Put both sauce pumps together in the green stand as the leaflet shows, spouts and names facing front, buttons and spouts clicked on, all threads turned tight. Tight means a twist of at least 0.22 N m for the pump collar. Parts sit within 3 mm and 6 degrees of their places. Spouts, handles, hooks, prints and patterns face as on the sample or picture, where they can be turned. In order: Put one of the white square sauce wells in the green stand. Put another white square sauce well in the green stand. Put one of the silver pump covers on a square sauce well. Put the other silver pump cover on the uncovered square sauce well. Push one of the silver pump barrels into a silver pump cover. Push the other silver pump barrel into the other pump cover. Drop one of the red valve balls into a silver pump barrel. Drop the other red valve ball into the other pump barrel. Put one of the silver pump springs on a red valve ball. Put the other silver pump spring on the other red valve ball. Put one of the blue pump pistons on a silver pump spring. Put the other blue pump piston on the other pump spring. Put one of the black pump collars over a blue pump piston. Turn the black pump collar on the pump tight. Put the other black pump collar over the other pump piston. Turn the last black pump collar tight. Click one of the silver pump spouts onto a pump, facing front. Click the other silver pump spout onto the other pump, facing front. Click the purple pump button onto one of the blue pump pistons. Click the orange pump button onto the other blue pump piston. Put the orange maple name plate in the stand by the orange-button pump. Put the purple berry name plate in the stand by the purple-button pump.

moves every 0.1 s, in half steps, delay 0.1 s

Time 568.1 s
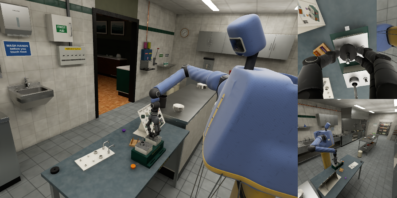C520 R522689558500600500560500420044t500467676i515533678m485534678e593558625

R501498496500600500500e510508504
R501498496500600500500
R501498496500600500500
R501498496500600500500e510508504
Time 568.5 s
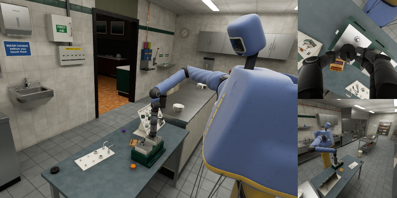C520 R523689558500600500491500400044t500467676i515533678m485534678e594560625

R500498497500596500500
R500498497500596500500
R501498496500596500500e514510505
R503498497500596500500
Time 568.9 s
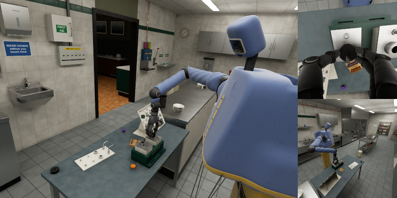C520 R523689558500600500429500430044t500467676i515532678m485534678e595562625

R503498497500598500500e513508504
R503498494500598500500
R503498494501596501500e510508504
R503498494501596501500
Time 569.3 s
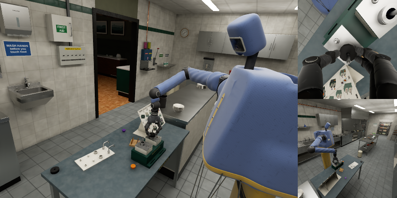C520 R523689557500600500400500502044t500467676i515532678m485534678e596564626

R503498494500594500500e509506502
R501498496500588500500
R501498496500562500500
hold
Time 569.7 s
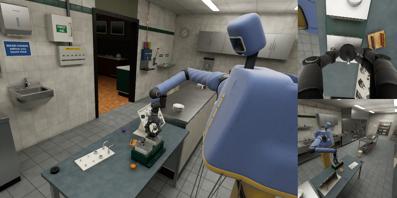C520 R523689557500600500416500555044t500467676i515532678m485534678e596565626

R503498497500506500500
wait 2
Rt500515496i500488497m500486496
Rt500507499i500495499m500494499
Rt500499500i500501500m500501500
Rt500498500i500502500m500502500
